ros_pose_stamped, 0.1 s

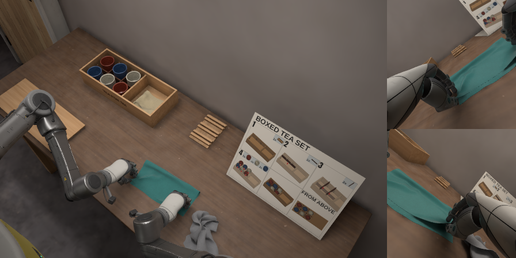R 569 -156 27, 31 -2 -95, 95 10 31, 2, tips 17 43 133, 25 63 134, 6 59 135, -11 59 131. L 530 70 27, 24 2 -97, -97 -8 -24, 10, tips 16 -37 135, 25 -63 135, 7 -64 135, -11 -64 131. Base. Camera 230 -558 1300, 41 38 -83, 66 -75 -2
right_pose: {position: {x: 0.5685, y: -0.1559, z: 0.0274}, orientation: {x: 0.665, y: 0.730, z: 0.099, w: 0.125}}
right_gripper: {position: 0.0016}
right_thumb: {thumb_x: 0.0174, thumb_y: 0.0429, thumb_z: 0.1333}
right_index: {index_x: 0.0246, index_y: 0.0627, index_z: 0.1341}
right_middle: {middle_x: 0.0062, middle_y: 0.0587, middle_z: 0.1350}
right_ring: {ring_x: -0.0112, ring_y: 0.0592, ring_z: 0.1312}
left_pose: {position: {x: 0.5297, y: 0.0699, z: 0.0274}, orientation: {x: -0.730, y: 0.673, z: -0.082, w: 0.091}}
left_gripper: {position: 0.0099}
left_thumb: {thumb_x: 0.0163, thumb_y: -0.0372, thumb_z: 0.1346}
left_index: {index_x: 0.0248, index_y: -0.0629, index_z: 0.1353}
left_middle: {middle_x: 0.0066, middle_y: -0.0637, middle_z: 0.1355}
left_ring: {ring_x: -0.0111, ring_y: -0.0635, ring_z: 0.1315}
base: {forward: 0.0000, left: 0.0000, turn_left: 0.000}

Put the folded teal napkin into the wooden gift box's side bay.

right_pose: {position: {x: 0.5676, y: -0.1557, z: 0.0286}, orientation: {x: 0.665, y: 0.730, z: 0.099, w: 0.125}}
right_gripper: {position: 0.0078}
right_thumb: {thumb_x: 0.0163, thumb_y: 0.0379, thumb_z: 0.1339}
right_index: {index_x: 0.0247, index_y: 0.0641, index_z: 0.1347}
right_middle: {middle_x: 0.0062, middle_y: 0.0633, middle_z: 0.1350}
right_ring: {ring_x: -0.0112, ring_y: 0.0637, ring_z: 0.1312}
left_pose: {position: {x: 0.5294, y: 0.0696, z: 0.0285}, orientation: {x: -0.730, y: 0.673, z: -0.081, w: 0.091}}
left_gripper: {position: 0.0132}
left_thumb: {thumb_x: 0.0163, thumb_y: -0.0353, thumb_z: 0.1346}
left_index: {index_x: 0.0248, index_y: -0.0659, index_z: 0.1353}
left_middle: {middle_x: 0.0066, middle_y: -0.0657, middle_z: 0.1355}
left_ring: {ring_x: -0.0110, ring_y: -0.0660, ring_z: 0.1315}
base: {forward: 0.0001, left: -0.0001, turn_left: 0.000}
